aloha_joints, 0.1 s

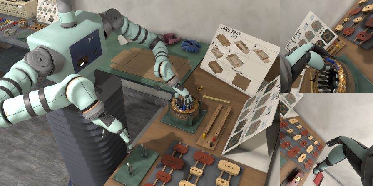R joints 51 88 -35 120 98 -86 74, 457 -324 1166, 0 0 -100, 100 0 0, 81, tips 13 -10 103, 18 89 104, 3 90 105. L joints 30 46 -47 116 40 -88 88, 461 179 929, 11 0 -99, -99 1 -11, 21, tips 12 -23 105, 20 -56 106, 5 -57 105. Torso joints 344. Base. Camera 835 -728 1765, -45 65 -61, 85 52 -7
[0.531, 0.809, -0.815, 2.028, 0.705, -1.541, 1.541, 0.26, 0.012, -0.023, 0.105, 0.020, -0.056, 0.106, 0.005, -0.057, 0.105, 0.898, 1.538, -0.607, 2.094, 1.705, -1.501, 1.284, 1.00, 0.013, -0.010, 0.103, 0.018, 0.089, 0.104, 0.003, 0.090, 0.105, 0.344, 0.000, 0.000, 0.000]

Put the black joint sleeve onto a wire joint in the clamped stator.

[0.534, 0.811, -0.811, 2.033, 0.713, -1.548, 1.542, 0.26, 0.013, -0.022, 0.105, 0.020, -0.056, 0.106, 0.005, -0.057, 0.105, 0.898, 1.538, -0.607, 2.094, 1.705, -1.501, 1.284, 1.00, 0.013, -0.010, 0.103, 0.018, 0.089, 0.104, 0.003, 0.090, 0.105, 0.344, 0.000, 0.000, 0.000]
